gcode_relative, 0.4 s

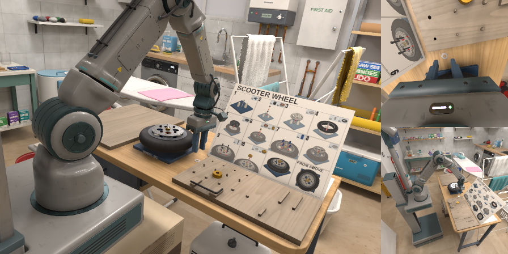R 539 -72 54, -1 1 -100, -98 20 1, 30. Base. Camera -304 -491 482, 82 45 -35, 51 -85 10

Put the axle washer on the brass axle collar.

G91 G1 X-0.1 Y-0.5 Z-12.3 A-0.1 B0.2 C0.5 S30.0
